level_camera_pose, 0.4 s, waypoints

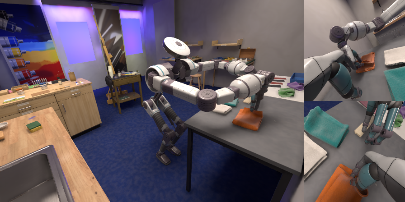R 715 547 929, -36 86 -36, 61 51 60, 0, tips 22 45 154, 30 65 155, 6 61 154. L 795 497 1082, -13 90 -41, 27 43 86, 69, tips 21 -13 153, 30 -103 155, 5 -103 154. Base. Camera 1407, -3 41 91, 100 8 0
R679637482464586464561551560000t500500500i500500500m500500500 L699624521487590459527543586069t500500500i500500500m500500500 B500500500

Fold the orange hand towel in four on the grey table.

R680638483t503532487i499480490m501491495 L702623526488590459524543587070t499500499i500501500
